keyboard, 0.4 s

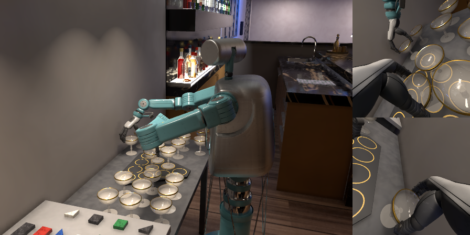R -270 686 1690, 0 100 0, -81 0 -59, 80, tips 15 0 125, 21 96 126, 4 95 125. L -127 669 1472, 0 100 -1, 69 -1 -73, 89, tips 15 6 125, 21 -98 127, 4 -98 125. Base. Camera 783, 0 31 95, 100 -1 0

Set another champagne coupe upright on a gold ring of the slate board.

R> d6 r32 s10 q1 x15 L> r27 s4 x4 thumb 0 -1 0 index 0 0 -1
